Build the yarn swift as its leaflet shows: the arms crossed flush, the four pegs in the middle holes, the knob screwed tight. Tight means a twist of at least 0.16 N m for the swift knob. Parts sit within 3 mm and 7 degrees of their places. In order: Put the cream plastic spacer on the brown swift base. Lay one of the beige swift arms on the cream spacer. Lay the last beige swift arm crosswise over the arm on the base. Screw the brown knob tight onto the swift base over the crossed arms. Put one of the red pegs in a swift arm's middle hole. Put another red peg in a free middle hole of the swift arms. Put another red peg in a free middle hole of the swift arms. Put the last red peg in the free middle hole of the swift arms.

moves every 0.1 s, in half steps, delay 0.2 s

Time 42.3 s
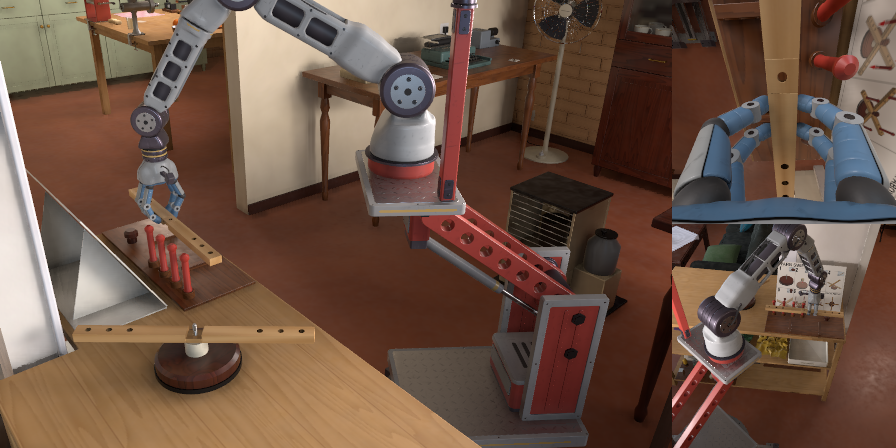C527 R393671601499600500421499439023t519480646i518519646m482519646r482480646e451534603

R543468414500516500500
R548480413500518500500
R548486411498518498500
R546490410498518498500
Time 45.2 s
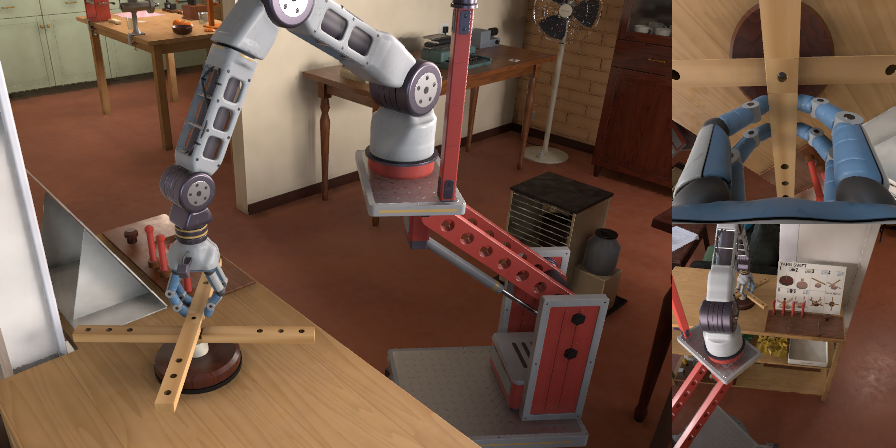C527 R434677504499600498400499499023t519480646i518519646m482519646r482480646e474537542

hold
hold
hold
R500506502
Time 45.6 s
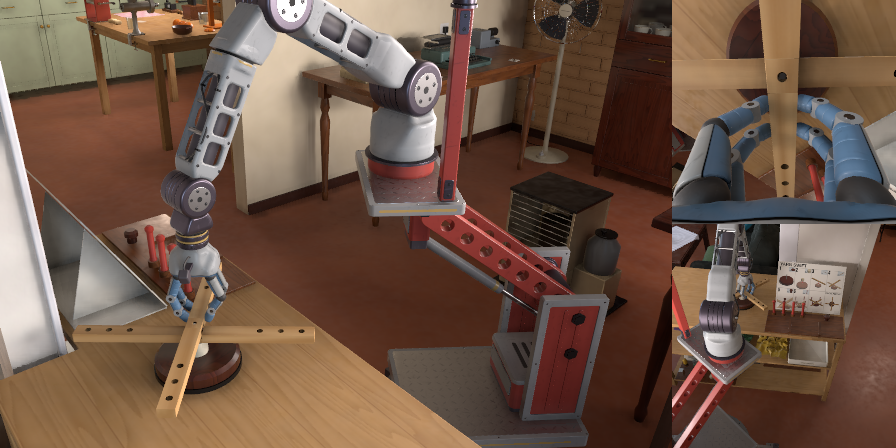C527 R434679504499600498400499499023t519480646i518519646m482519646r482480646e473538541

R498512502498502500500
R498512502
R500508502
R502504502
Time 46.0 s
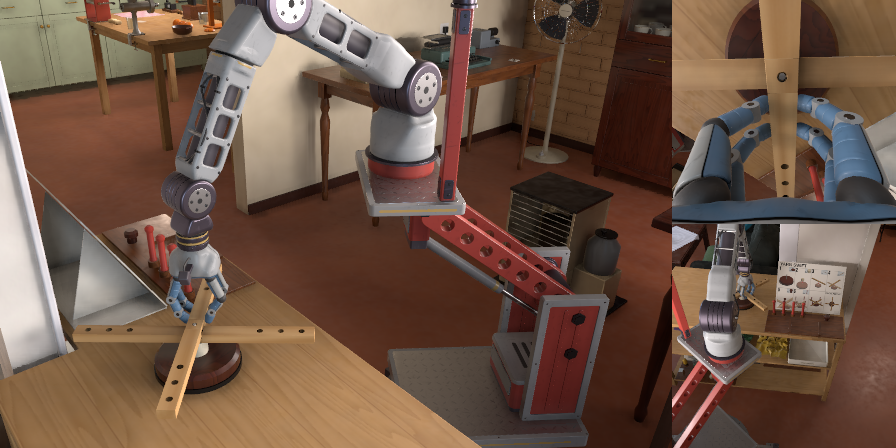C527 R434681504499600498400499500023t519480646i518519646m482519646r482480646e472539541

R502502500
hold
R498502498
R496500500
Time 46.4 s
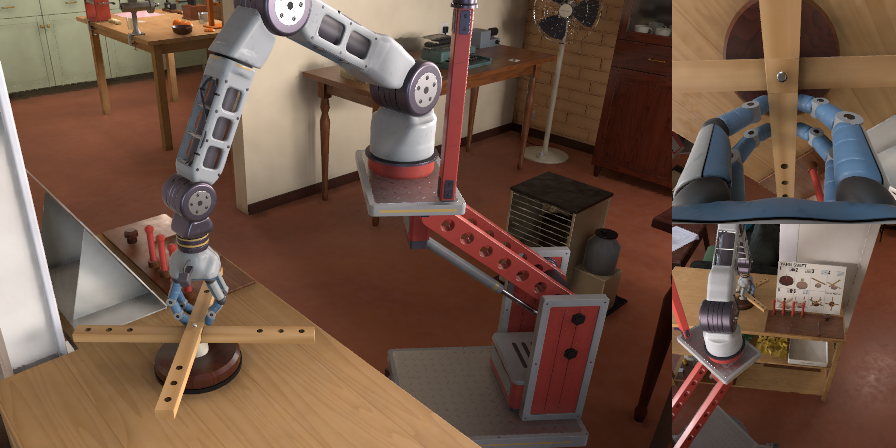C527 R434681504499600497400499500023t519480646i518519646m482519646r482480646e472540541

hold
R498498502500500500500
R500500502
R500504502
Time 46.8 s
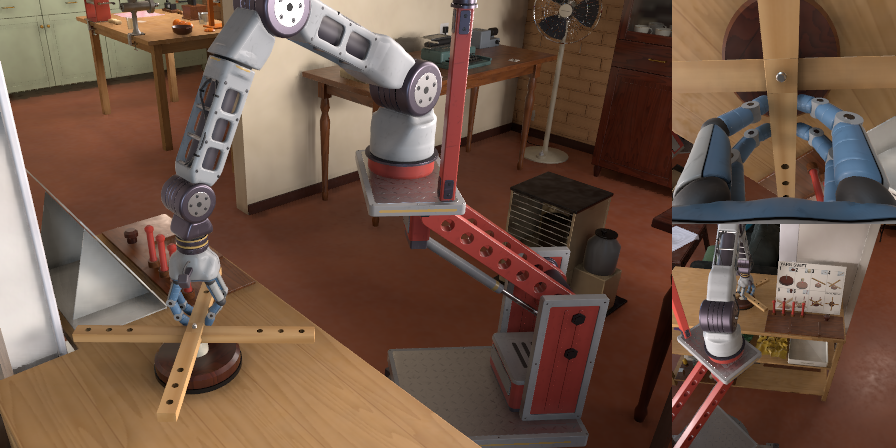C527 R434682504499600498400499499023t518479646i518519646m482519646r482480646e472540541

R500506500
R500508500
R500508500
hold
hold
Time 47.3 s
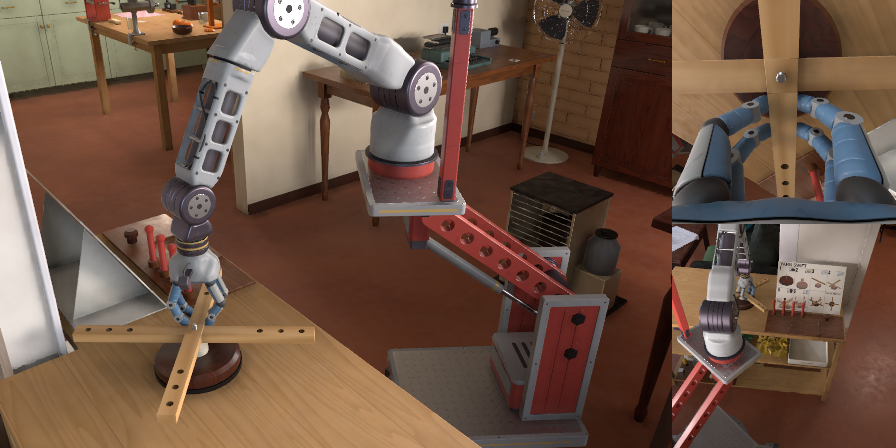C527 R434683504499600498400499499023t518480646i518519646m482519646r482480646e471541540

hold
Rt500512496i500482493m500483494r500517494
Rt500499500i500499500m500499500r500501500
Ri500501500m500501500r500499500
hold
Rt500500499
Rt500499500i500501500m500501500r500499500
Rt500496500i500505500m500505500r500496500
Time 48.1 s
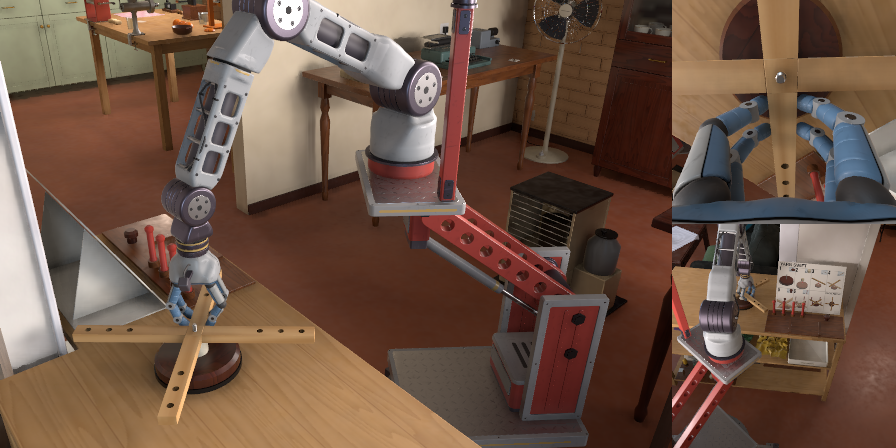C527 R434683504499600498400499499028t518477646i518521647m482521646r482477646e471541540

Rt500493500i500509499m500508500r500493500
Rt500494500i500507499
Rt500498500i500504500m500504500r500497500
R500496502t500501500i500498500m500498500r500502500
R495478508502496498500t500504500i500496500m500496500r500504500
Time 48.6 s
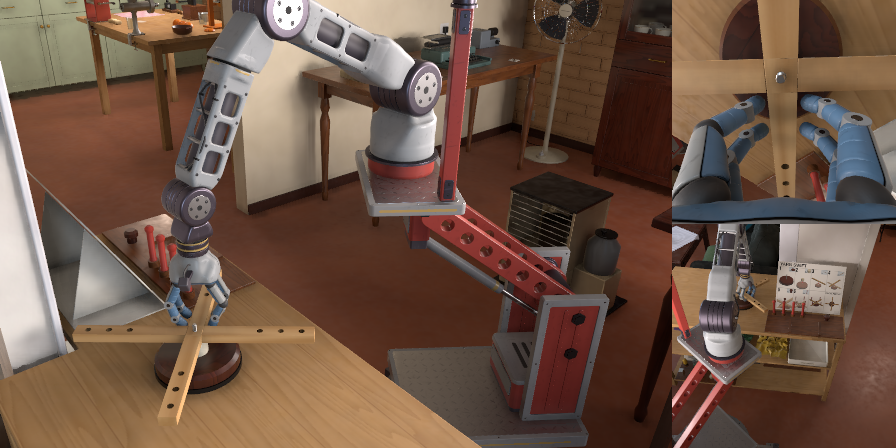C527 R434683504499600498400499499042t518470646i518528646m482528646r482471646e471541540

R486456517504490498500t500500501i500499500m500499500r500501500
R466450539504480500500t500506499i500491498m500491498r500509498
R451456561502470498500t500501500i500499500m500500501r500501500
R442464570500464498500t500503499i500496499m500496499r500504499
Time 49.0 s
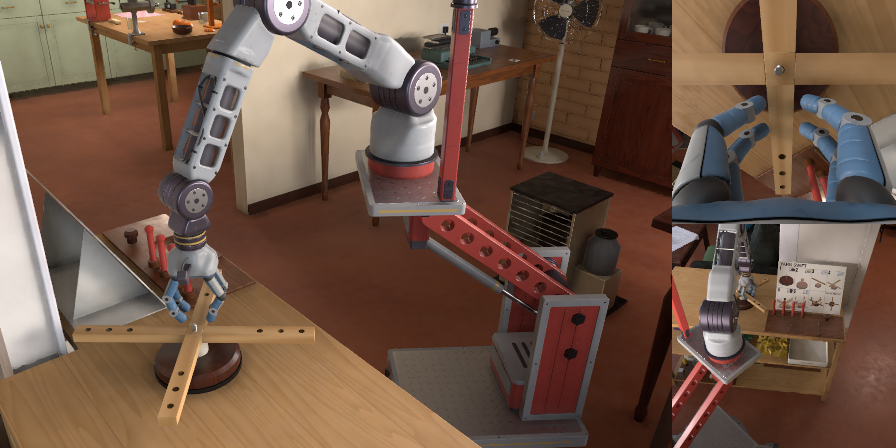C527 R432677507499600499400499494038t518473647i518526646m482526646r482474646e471536545

R440470572500462500500t500500501i500503501m500503501r500498501
R440472572500462500500i500502501r500498501
R442474572500464500500m500502501
R442474574502464500500
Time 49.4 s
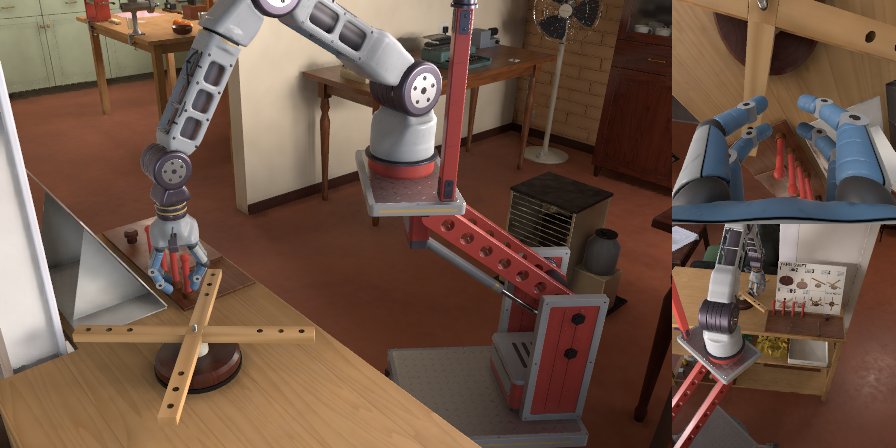C527 R419670523500600500405500468032t518475646i518523646m482523646r482477646e466532556

R442476574502462500500
R444480574500462500500
R446484575500464500500
R448488577500464500500
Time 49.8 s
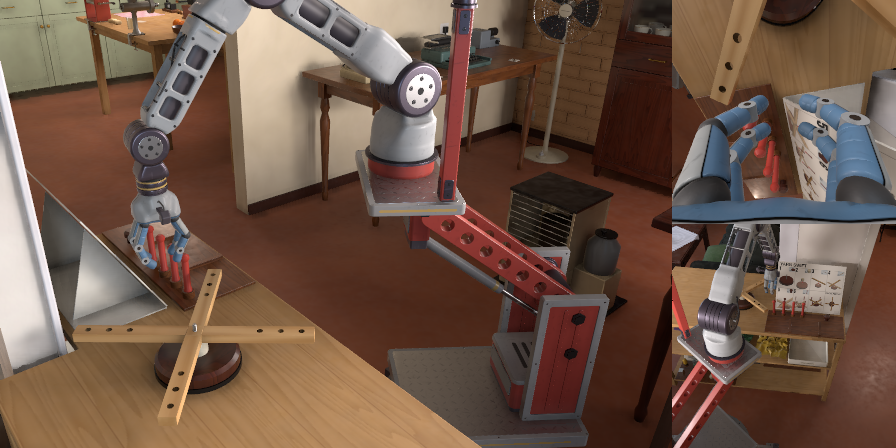C527 R406664539500600500418500443033t518475647i518525647m482525647r482475647e461531567

R450492577500462500500
R452496577502462502500
R452500577502462502500
R453504580500464500500
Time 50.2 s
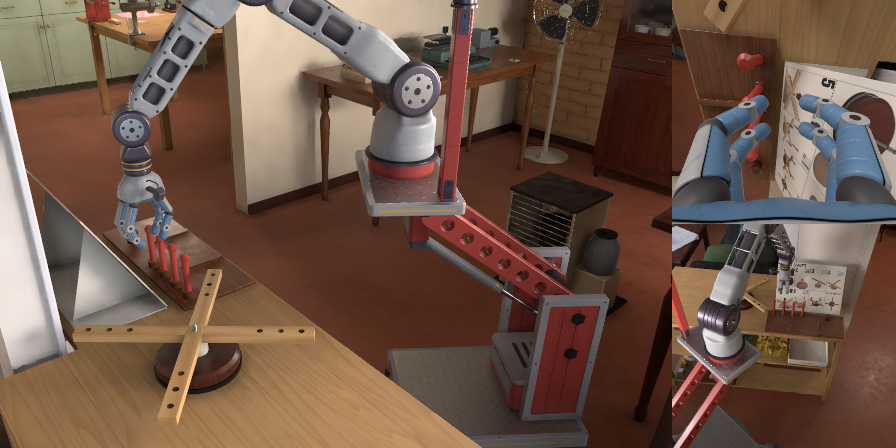C527 R395662555500600499437500422033t518475647i518525647m482525647r482475647e457532578

R453508580500464500500
R457512580500462500500
R459516582500462500500
R459520584502464500500
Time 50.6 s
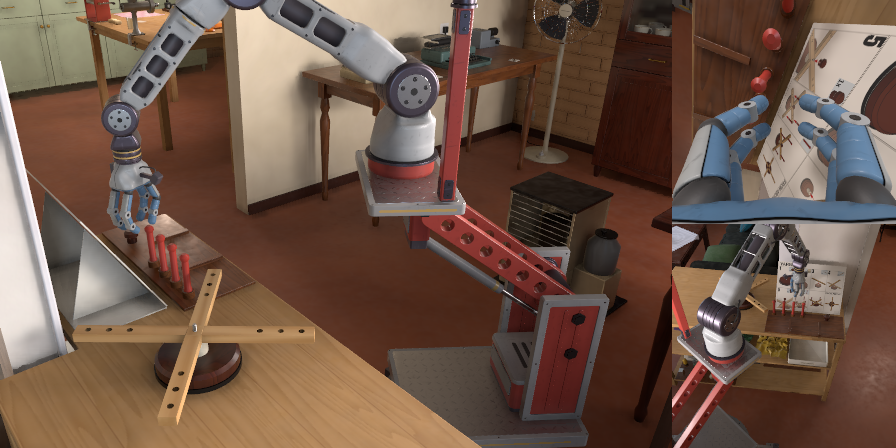C527 R385663573500600500461500408033t518475647i518525647m482525647r482475647e451536588

R461522582502464502500
R461522582500462502500
R461524584500462500500
R461528584500462500500
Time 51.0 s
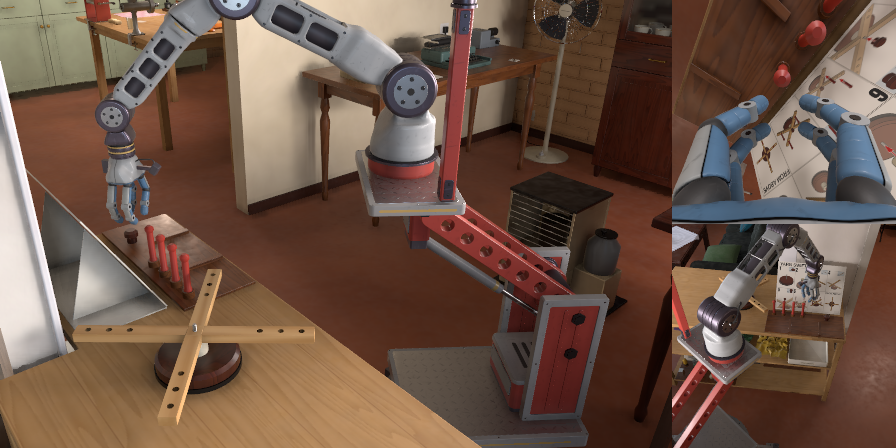C527 R377667591500600500488500401033t518475647i518525647m482525647r482475647e446543598

R463532583500464500500
R466546575502468502500
R471560563502472502500
R482560538500482500500
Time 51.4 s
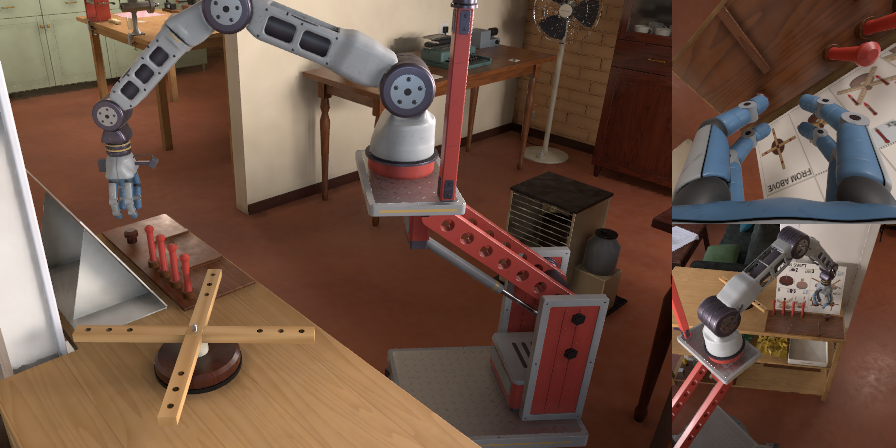C527 R368674609501600500516499401033t518475647i518525647m482525647r482475647e441554608

R492550517500492500500
R498528504
hold
hold
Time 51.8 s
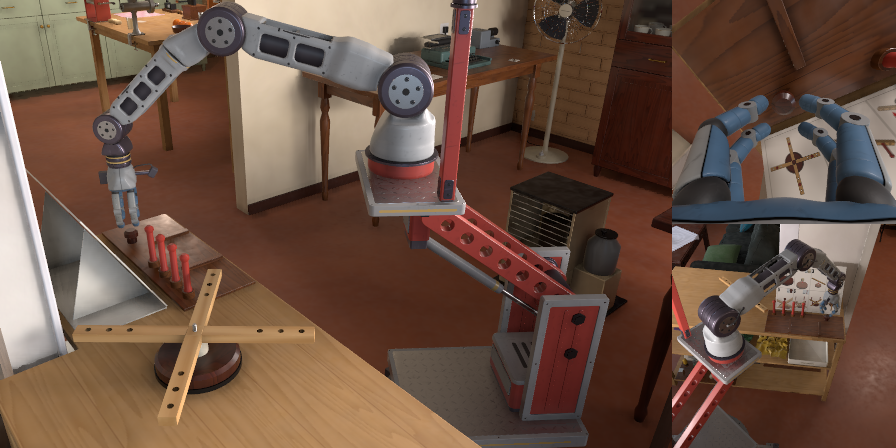C527 R365685616501600500527500404033t518475647i518525647m482525647r482475647e438564611

hold
R502510498
R502520498
R500530498
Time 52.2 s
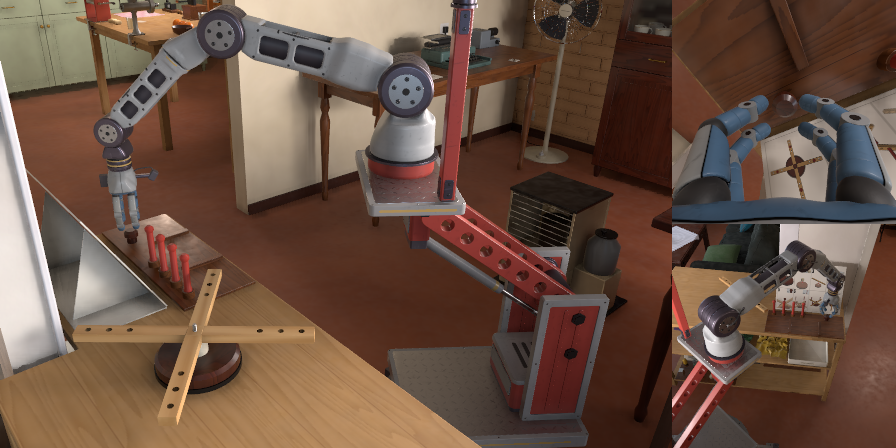C527 R365686616500600500527500404033t518475647i518525647m482525647r482475647e438565611

R500534500
R500530500
R500518500
R500508500
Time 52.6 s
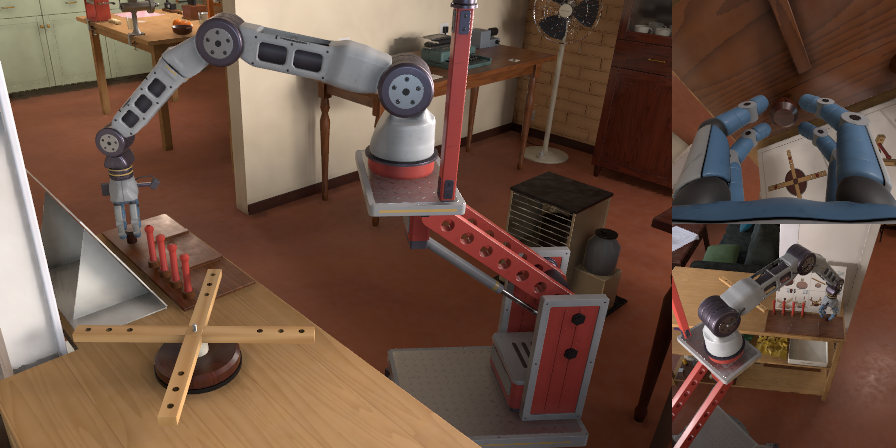C527 R365693616500600500527500404033t518475647i518525647m482525647r482475647e437570611

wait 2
Rt500502500i500498500m500498500r500502500
Rt500506500i500495500m500495500r500505500
Rm500495500
Rt500506500i500495500m500495500r500505500
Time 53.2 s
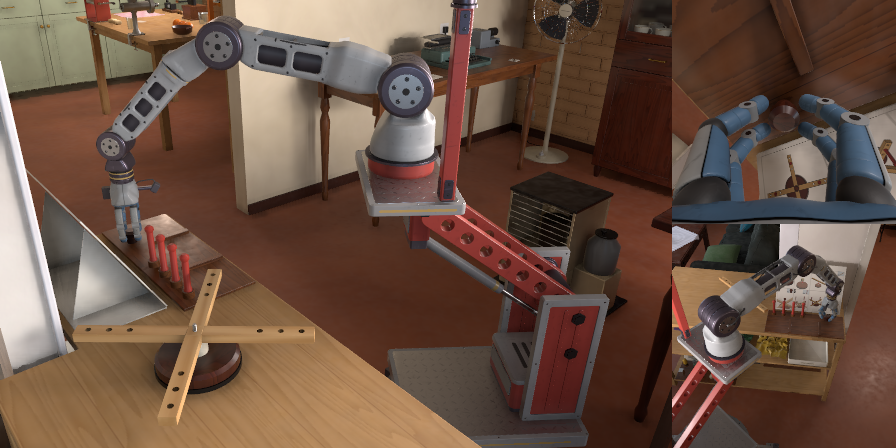C527 R365694616500600500527500404030t518478647i518523647m482523647r482477647e437570611

Rt500506500i500495500m500495500r500505500
Rt500505500i500495500m500495500r500505500
Rt500506500i500495500m500495500r500505500
Rt500500499i500495500m500500499r500505500
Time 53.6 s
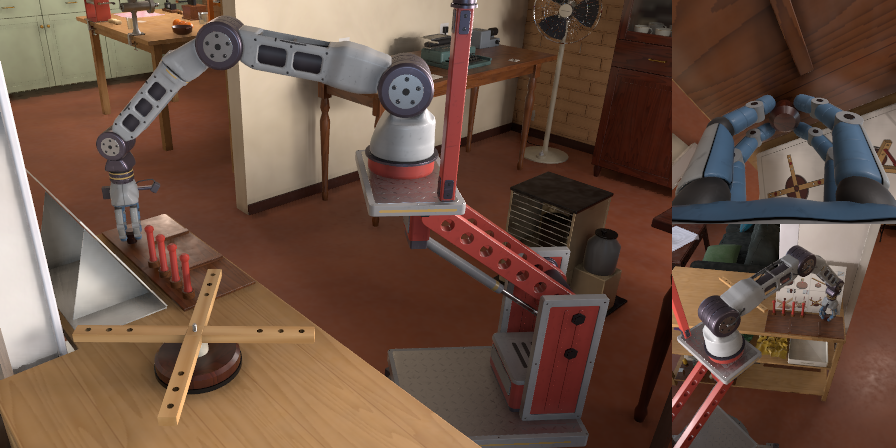C527 R365694616500600500527500404017t519485647i518518647m482518647r482483647e437570611

Rt500503499i500498499m500497499r500502499
Rt500506497i500493497m500491497r500507497
Rt500509497i500490496m500488496r500509496
hold
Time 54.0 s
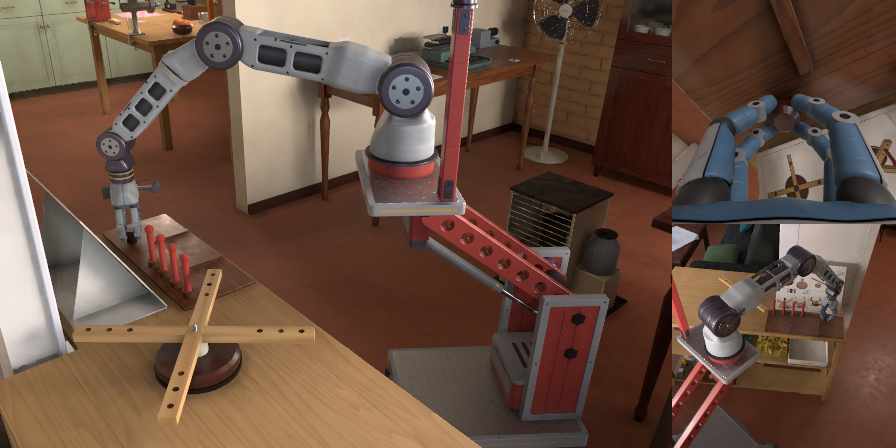C527 R365694616500600500527500404014t519486647i518516647m482517647r482484646e437570611

Rr500509497
R500498500
R500488500t499504499i500495498m500492498r500507498
R500476500t499502499i500497499m500494498r500505498
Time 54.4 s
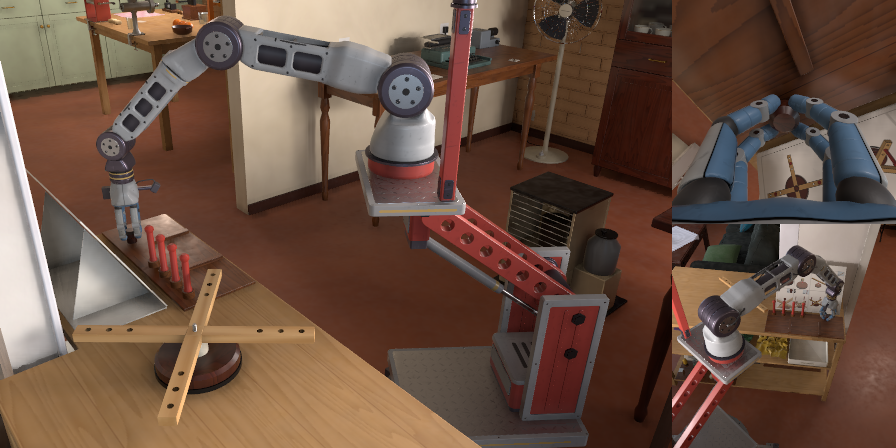C527 R365694616500600500527500404007t519490646i518512645m482515646r482486646e437570611

R500470500
R498472500
R500484500
hold
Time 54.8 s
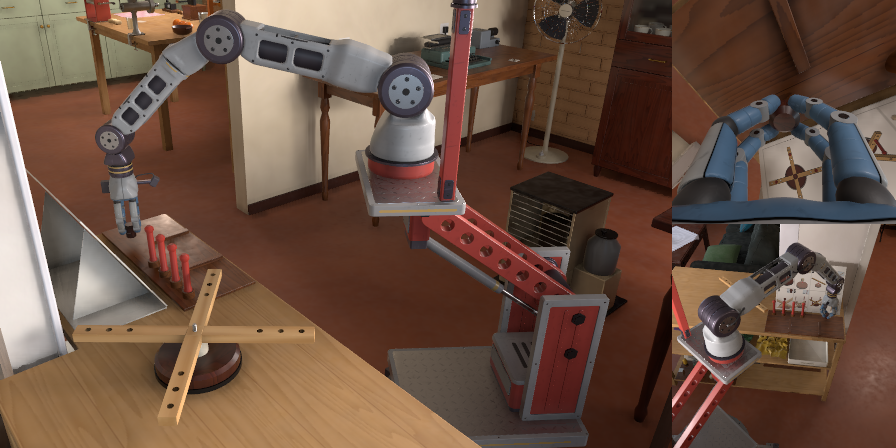C527 R365688616500600500527500404008t519489646i518513646m482515646r482486646e438566611

hold
hold
R503476492500496500500
R508450481500492500500
R517438456500482500500
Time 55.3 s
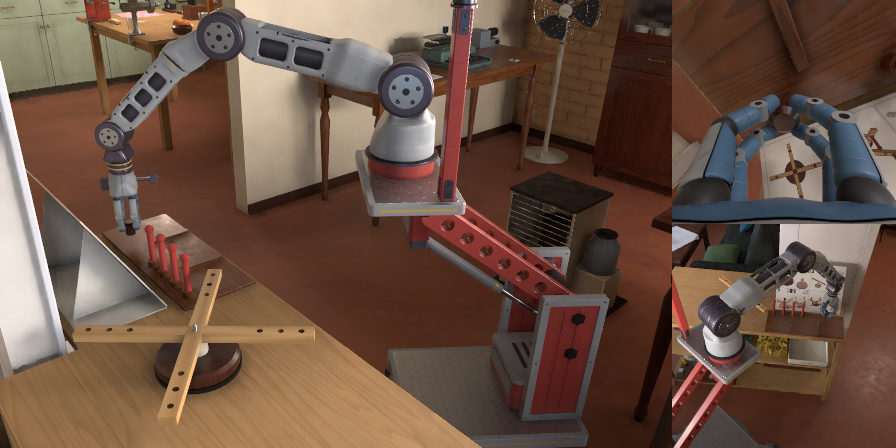C527 R365687616500600500527500404009t519488646i518514646m482515646r482486646e438564611

R527444433500472500500
R533446419500466500500
R535450415500464500500
R536452411500464498500
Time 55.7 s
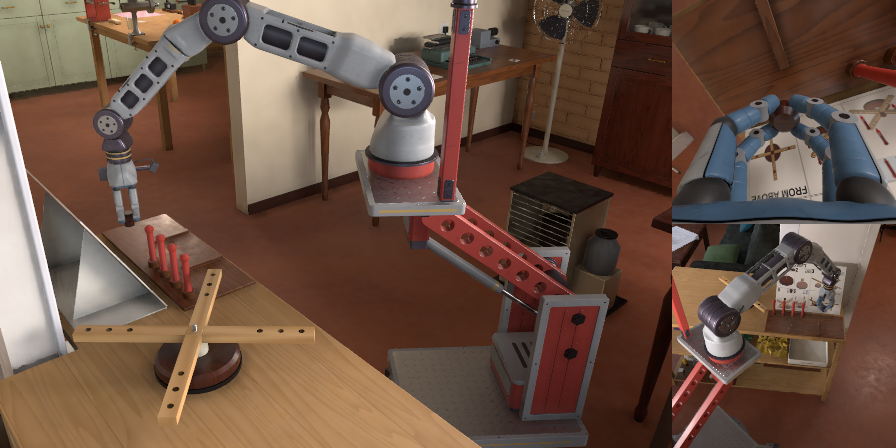C527 R370675605500600500543500409009t519488646i518514646m482515646r482486646e443550603

R536452411500464498500
R537456413500464500500
R539458414498462500500
R540464412498462498500
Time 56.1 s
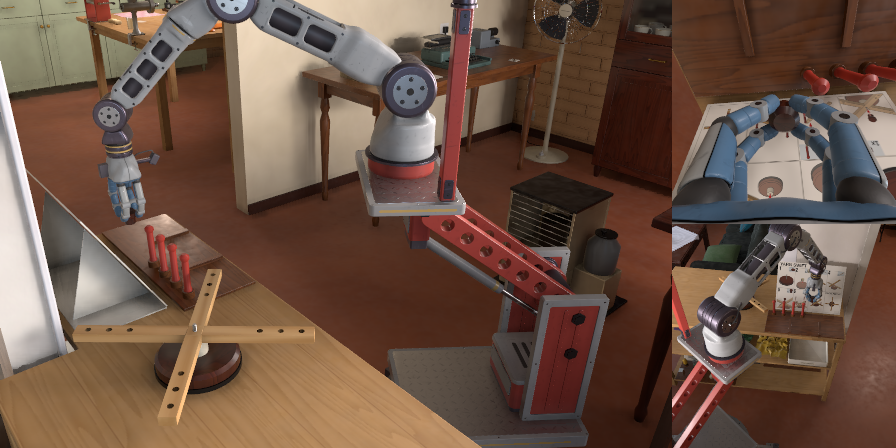C527 R377664586500600500565501424009t519488646i518514646m482515646r482486646e449539592

R539468414500464498500
R541474414500464500500
R545480414500464500500i500495498
R545486414500464500500
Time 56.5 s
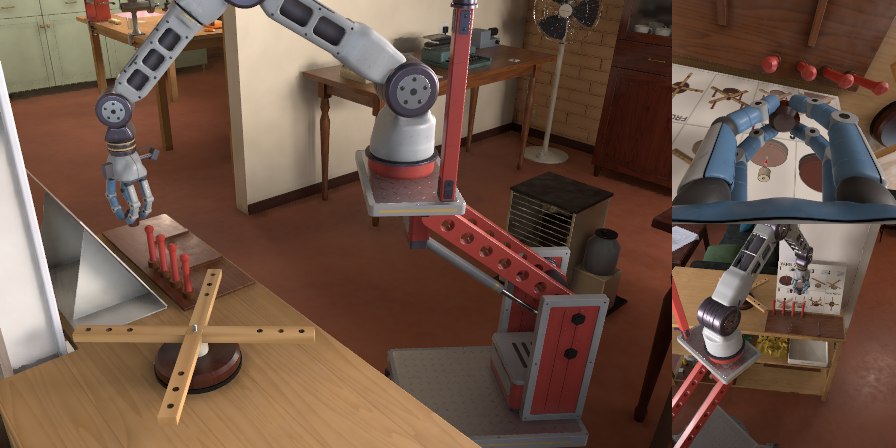C527 R386657567500600500584500445009t519488646i518514646m482515646r482486646e456531582

R549490415500464498500
R551494415498464498500
R551500415498462500500
R551504417500462500500
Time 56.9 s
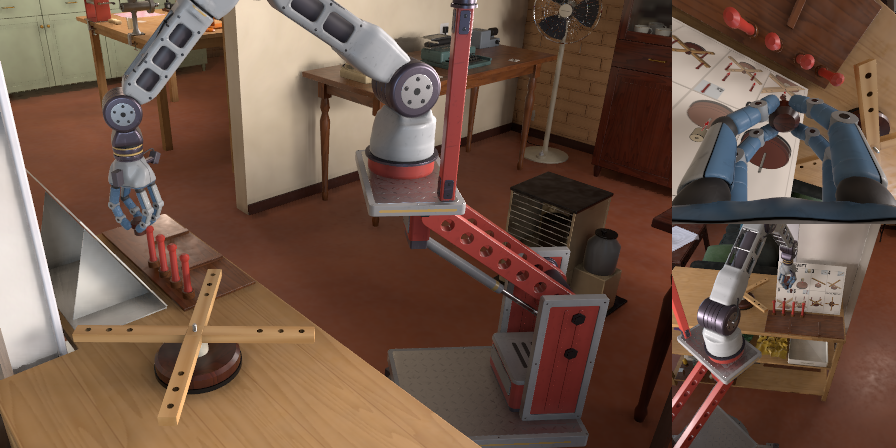C527 R397654548500600501595500470009t519488646i518514646m482515646r482485646e462527572

R555508415500464500500
R555512415498464500500
R557516418498464500500
R557520418500464500500
